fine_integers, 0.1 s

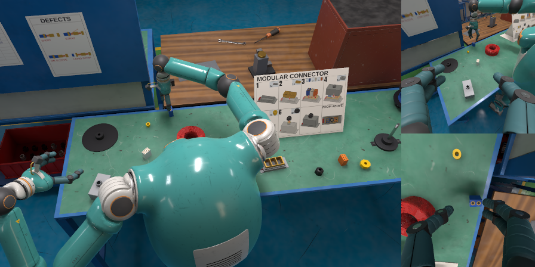R 557 -58 108, 0 0 -100, 100 -8 0, 53, tips 0 -36 146, 12 34 146, -12 35 146. L 191 378 346, 63 -60 -50, -74 -66 -13, 90, tips 0 57 146, 12 -51 147, -12 -51 147. Base. Camera -519 172 1221, 59 -22 -78, -37 -93 -2
55669,-5832,10830,-23045,-21350,-84,5340,0,-3605,14569,1152,3431,14628,-1151,3459,14629,19139,37766,34620,22301,-10912,13731,9042,0,5670,14602,1151,-5082,14689,-1152,-5082,14689,0,0,0

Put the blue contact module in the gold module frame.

57181,-7085,8903,-23357,-20998,-79,5403,0,-3636,14572,1152,3468,14632,-1151,3497,14634,20855,36401,32678,21307,-12591,12871,7390,0,4925,14602,1151,-3977,14690,-1151,-3977,14690,-24,-18,0
